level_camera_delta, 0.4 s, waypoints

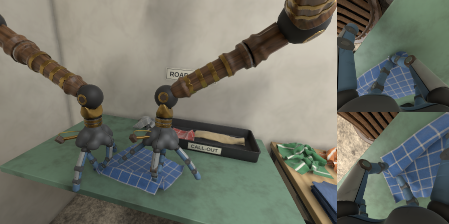R -15 436 495, -6 98 -21, 20 21 96, 38, tips 0 -29 179, 146 0 157, 0 29 179, -145 0 157. L -250 452 539, 0 100 0, -97 0 26, 0, tips 0 9 179, 116 0 177, 0 -11 179, -116 0 177. Base. Camera 485, 2 36 93, 100 -6 0

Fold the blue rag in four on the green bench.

R503470496509475501501t500501500i499500500m500500500r500500500 L500500500500500500499t500488493i500500500m501517490r500500500 B500500500
